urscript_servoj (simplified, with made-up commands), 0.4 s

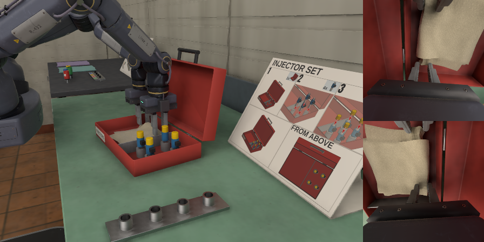R joints 21 53 22 87 -51 52 -69, 530 -249 35, 0 0 -100, 99 13 0, 22. L joints -19 78 26 63 -50 63 -22, 513 -121 34, -1 0 -100, -99 -14 1, 22. Torso joints 567. Base. Camera 235 -1109 382, 38 87 -33, 91 -40 -1
right: servoj([0.3687, 0.9303, 0.3822, 1.5191, -0.8872, 0.8995, -1.2034])
right: rq_move(203)
left: servoj([-0.3376, 1.3695, 0.4597, 1.0924, -0.8758, 1.1068, -0.3854])
left: rq_move(205)
set_torso([0.567])
set_base([0.000, 0.000, 0.0000])

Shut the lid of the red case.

right: servoj([0.3658, 0.8860, 0.4006, 1.5277, -0.8612, 0.9357, -1.2163])
left: servoj([-0.3462, 1.3289, 0.4704, 1.1029, -0.8578, 1.1382, -0.3873])
set_base([0.000, 0.000, 0.0002])
